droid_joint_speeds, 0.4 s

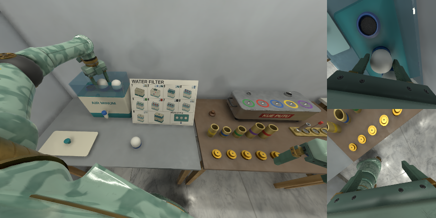R joints 94 72 -88 124 -126 110 -163, 385 -318 270, 0 0 -100, 0 -100 0, 110. L joints 98 64 -100 50 127 -100 95, 501 605 247, 2 0 -100, 98 -21 2, 66. Torso joints 344. Base. Head 24 48. Camera 136 32 639, 61 27 -74, 41 -91 0

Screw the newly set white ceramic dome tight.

[0.00, 0.00, 0.00, 0.00, 0.00, 0.00, 0.00, 0.00, 0.00, 0.00, 0.00, 0.00, -0.01, -0.01, 0.02, 0.40, 0.000, 0.000, 0.000, 0.000, 0.00, 0.00]
